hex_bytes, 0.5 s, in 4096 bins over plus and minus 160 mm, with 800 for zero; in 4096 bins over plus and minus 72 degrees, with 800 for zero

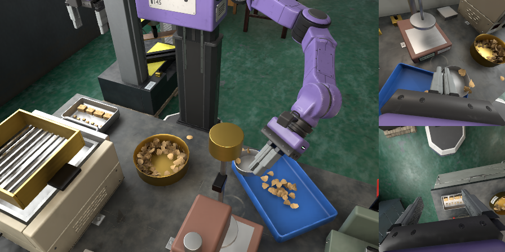R -325 422 892, 0 100 0, 91 0 -42, 94. L 147 571 431, -63 68 -38, -49 4 87, 6. Camera 668, -2 70 71, 100 3 0

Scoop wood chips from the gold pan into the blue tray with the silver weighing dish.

80080080080080080000069F59260F92868F94DF25
